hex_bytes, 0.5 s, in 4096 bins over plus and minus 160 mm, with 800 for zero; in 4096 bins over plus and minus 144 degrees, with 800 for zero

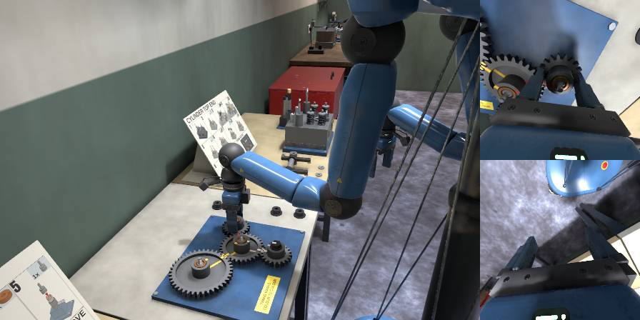R 461 589 1124, 0 100 0, -76 0 -65, 94. L -38 649 916, 0 100 0, 22 0 97, 61. Base. Camera 697, -2 43 90, 100 4 0

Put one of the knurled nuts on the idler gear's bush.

8008008008008008000007EF80064F8008017A7661800800800
